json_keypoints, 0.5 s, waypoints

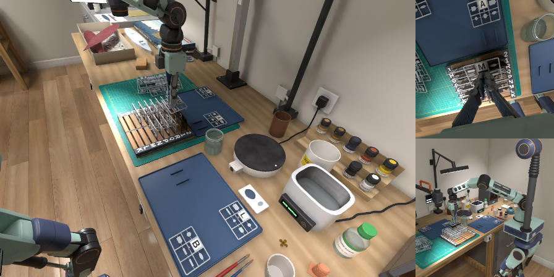R 574 268 916, -5 1 -100, -1 -100 -1, 3. Base. Camera 322 -351 1338, 42 60 -68, 85 -52 6
{"arm": {"points": [579.6, 266.9, 1035.7, 573.7, 279.8, 916.0, 573.4, 256.9, 915.7]}, "base": [0.0, 0.0, 0.000]}

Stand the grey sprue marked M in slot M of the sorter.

{"arm": {"points": [443.6, 255.6, 1020.3, 506.3, 266.1, 918.0, 506.3, 246.1, 917.9]}}
